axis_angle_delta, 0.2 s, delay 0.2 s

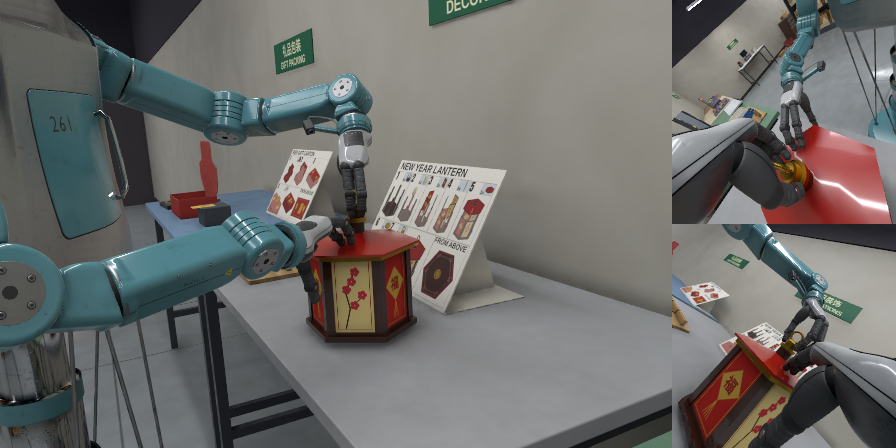R 455 86 148, 33 53 -78, 47 62 63, 96, tips 15 -12 123, 21 101 125, 4 106 125. L 505 182 226, 0 1 -100, -2 100 1, 35, tips 15 -21 124, 21 -72 125, 4 -72 125. Base. Camera 451 -769 385, 2 98 -19, 100 -4 -7

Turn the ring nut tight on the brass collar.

right position: -0.1 -0.1 -0.6; rotation: -0.89 0.42 0.20 1.3; gripper: 8.6; thumb: 0.0 0.0 0.0; index: 0.0 -1.1 0.2
left position: 0.0 -0.1 0.0; rotation: -0.01 0.00 1.00 47.9; gripper: 3.6; thumb: 0.0 0.0 0.0; index: 0.0 0.0 0.0; middle: 0.0 0.0 0.0
